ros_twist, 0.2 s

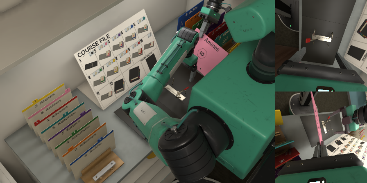R 487 -439 1048, -15 66 -74, 15 75 64, 2. L 440 -248 982, 0 2 -100, 100 -2 0, 106. Base. Camera -86 574 2086, 42 -43 -79, -72 -70 0

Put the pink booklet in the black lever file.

right_twist: {linear: {x: -0.001, y: 0.002, z: 0.001}, angular: {x: 0.00, y: 0.00, z: 0.00}}
right_gripper: {position: 0.000}
left_twist: {linear: {x: 0.002, y: -0.012, z: -0.008}, angular: {x: 0.00, y: 0.00, z: 0.00}}
left_gripper: {position: 0.106}
cmd_vel: {linear: {x: 0.000, y: 0.000}, angular: {z: 0.00}}
